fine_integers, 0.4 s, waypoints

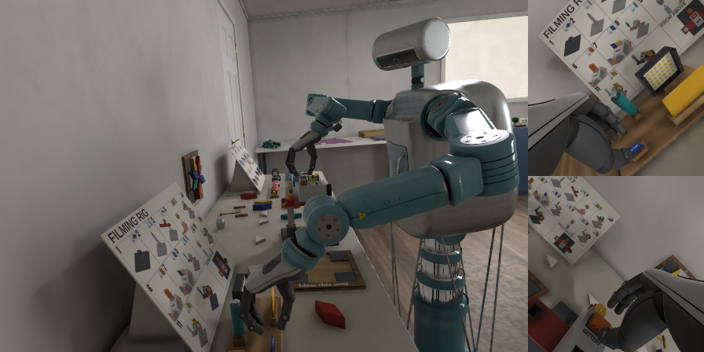R 438 -12 236, 2 1 -100, 100 8 2, 31, tips 15 24 124, 24 69 126, 7 70 125. L 520 567 74, 0 0 -100, -100 -4 0, 22, tips 15 -29 124, 24 -65 126, 6 -65 125. Base. Camera 454 1119 454, 10 -98 -19, -99 -8 -8
43823,-1205,23592,21242,22972,321,3087,1511,2381,12412,2380,6926,12566,655,7012,12542,52032,56723,7428,22656,-21739,16,2170,1532,-2857,12393,2419,-6524,12551,640,-6530,12509,0,0,0

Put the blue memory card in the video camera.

43834,-1204,23571,21245,22972,316,3124,1436,2382,12414,2384,6933,12564,659,7020,12539,52130,56698,4439,22753,-21638,-122,2180,1530,-2846,12385,2417,-6475,12541,638,-6538,12506,-3,4,0
